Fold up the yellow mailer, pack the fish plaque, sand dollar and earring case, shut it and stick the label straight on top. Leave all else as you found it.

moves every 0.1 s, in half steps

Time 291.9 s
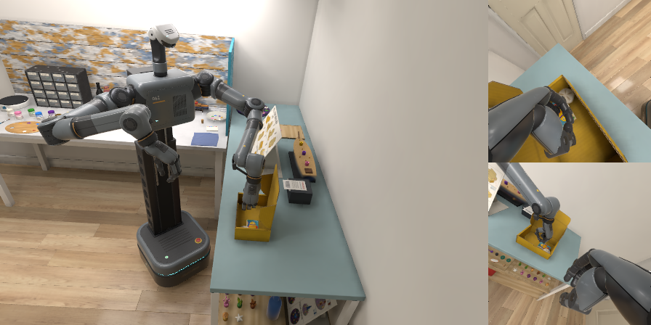C534 R447658455491600502597509479020t517528624i525565625m506565624r486566621e344635480 L523722490502591541507459591000t517461607i524450609m506456569r487459562e528645579

L500498500
hold
hold
L502500501i500501499
hold
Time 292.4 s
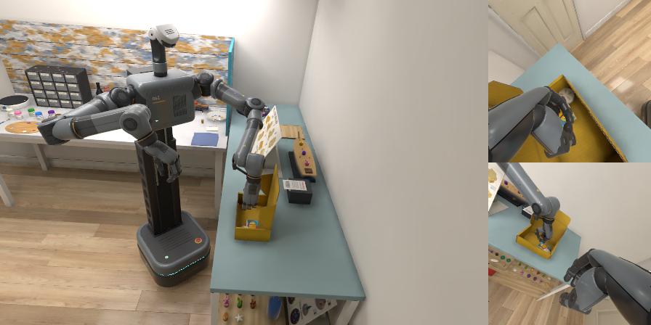C534 R447658455491600502597509479020t517528624i525565625m506565624r486566621e344635480 L524722490502591541506459591000t517461607i524450608m506456569r487459562e528645579

hold
hold
Lt511502509i500506500m500503496r500503498
Lt512492506i501490506
Lt513484498i501488506
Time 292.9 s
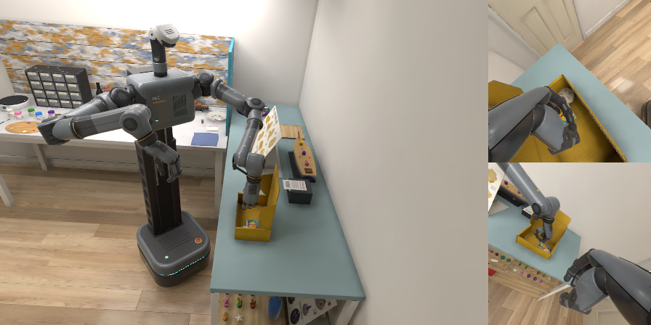C534 R447658455491600502597509479020t517528624i525565625m506565624r486566621e344635480 L524722490502591541506459591000t522463613i524450610m506458567r487461561e528645580

Lt512478492i501487506
Lt510478490i501487505
Lt506479489i501486503
Li501486503
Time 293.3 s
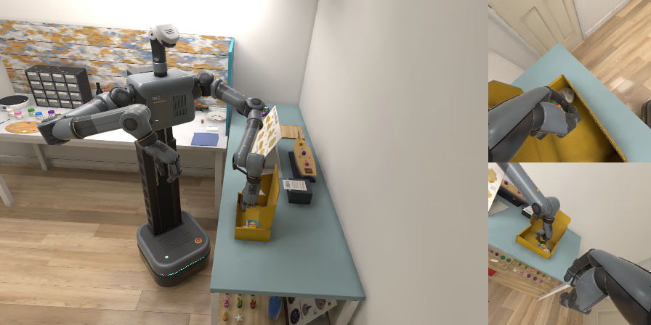C534 R447658455491600502597509479020t517528624i525565625m506565624r486566621e344635480 L524722490502591541506459591000t538435604i526429619m506459565r487462560e528645580

Lt500493496i501486502
Li501485501
Li501485500
Lt500500501i501485499
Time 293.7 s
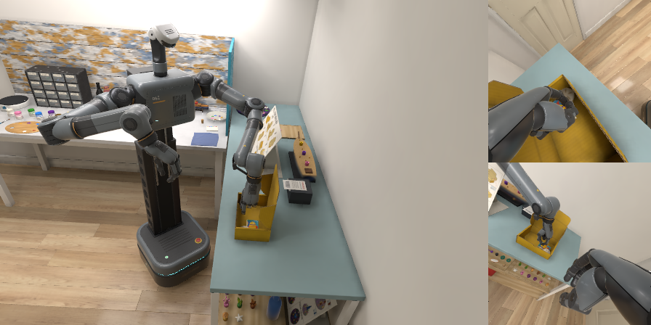C534 R447658455491600502597509479020t517528624i525565625m506565624r486566621e344635480 L524722490502591541506459591000t538428600i528410621m506459565r487462560e528645580

Li501485498
Li502485497
Li502485496
Li502486495
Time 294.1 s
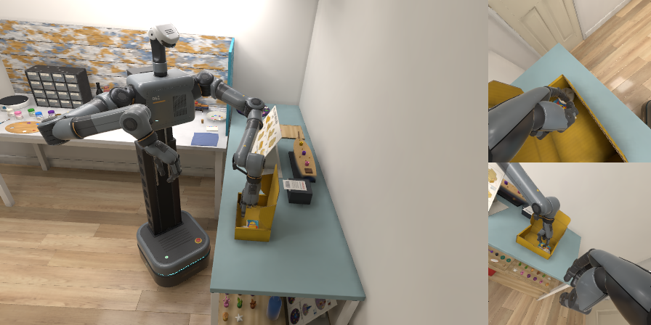C534 R447658455491600502597509479020t517528624i525565625m506565624r486566621e344635480 L524722490502591541506459591000t538429601i530390618m506459565r487462560e528645580

Li502486493
Li502486492
Li501487492
Li501487491
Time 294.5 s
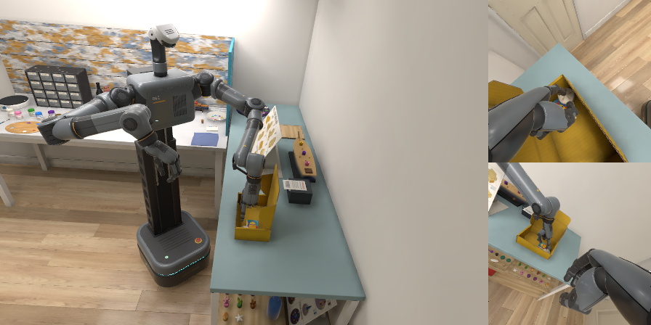C534 R447658455491600502597509479020t517528624i525565625m506565624r486566621e344635480 L524722490502591541506459591000t538429601i532371608m506459565r487462560e528645580

Li501489491
L499508502i501491492
L499524502i501494494
L500538500
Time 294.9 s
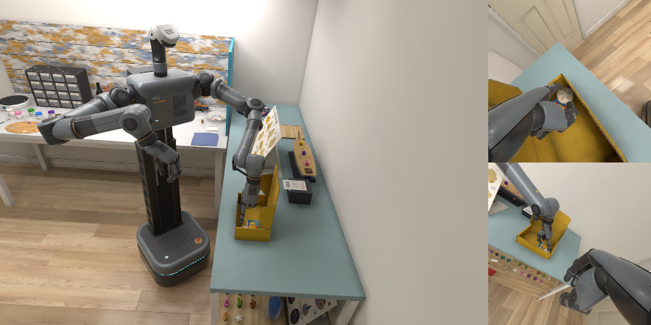C534 R447658455491600502597509479020t517528624i525565625m506565624r486566621e344635480 L524723490502591541506459591003t538429601i533359599m506459565r487462560e528646579

L500540500
L499534502
L500526500
L499522502
